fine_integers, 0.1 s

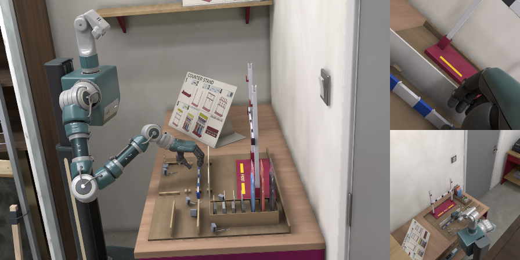R 481 -59 71, 25 11 -96, 87 40 27, 25, tips 15 27 125, 21 66 125, 4 67 125, -13 67 122, -27 69 109. Base. Camera 1059 -1730 903, -30 88 -36, 95 29 -8
48111,-5866,7108,16039,25021,3431,2464,1533,2683,12474,2129,6633,12514,436,6661,12547,-1251,6696,12164,-2724,6855,10932,0,0,0

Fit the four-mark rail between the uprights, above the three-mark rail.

48424,-5593,6669,15984,25138,3549,2470,1549,2677,12472,2127,6640,12512,438,6667,12544,-1249,6702,12161,-2732,6871,10934,5,4,-1
